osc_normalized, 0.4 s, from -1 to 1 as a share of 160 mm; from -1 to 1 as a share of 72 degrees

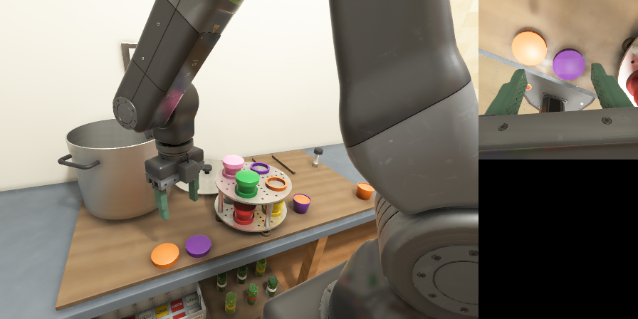R 415 188 133, 0 -1 -100, 45 -89 1, 72. Base. Camera 9 272 451, 78 -43 -45, -46 -89 7

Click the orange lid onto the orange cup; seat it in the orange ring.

[-0.123, 0.240, -0.298, -0.001, 0.002, 0.099, -0.30, 0.000, 0.000, 0.000]
